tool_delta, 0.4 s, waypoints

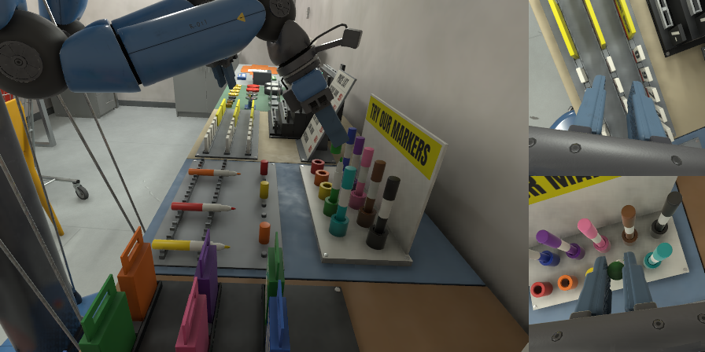R 138 172 494, 58 81 -5, -9 0 -100, 18. L -105 173 923, 22 90 38, 86 0 -50, 27. Base. Camera 346, 2 47 88, 100 -5 0

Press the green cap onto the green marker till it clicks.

R498498525501500499482 L500500500 B500500500
